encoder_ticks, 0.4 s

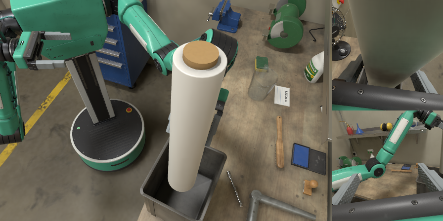R joints 54 14 -13 134 -107 78 10, 457 -27 551, 33 94 -7, 95 -32 3, 110. L joints 82 8 -7 57 48 -91 151, 855 178 546, 58 -60 -54, -72 -69 -1, 82. Torso joints 771. Camera 1084 18 1046, -51 23 -83, 41 91 0
2661,2206,1905,3571,827,2939,2159,110,2986,2141,1974,2696,2589,1018,3772,82,771

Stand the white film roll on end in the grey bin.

2661,2206,1905,3574,826,2940,2161,110,2983,2136,1977,2694,2587,1030,3780,74,772
